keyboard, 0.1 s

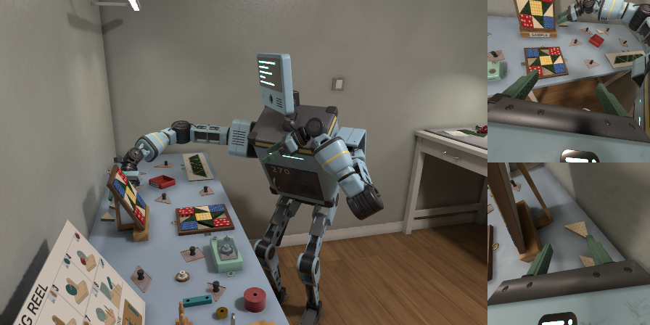R -497 577 1290, -6 56 -82, -100 1 8, 65. L 94 389 1274, -82 54 18, 19 -3 98, 110. Base. Camera 637, 0 31 95, 100 0 0

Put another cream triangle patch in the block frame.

R> a2 f6 s9
